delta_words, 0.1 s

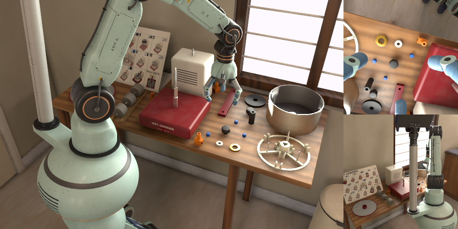R 171 723 1054, -1 100 0, -75 -1 66, 88, tips 0 -57 147, 42 25 147, -42 25 147. Base. Camera 979, -1 61 79, 100 2 0

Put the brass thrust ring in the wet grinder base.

R right 29 down 40 near 3 tipaway 0 close 20t500509500i490494492m510494492
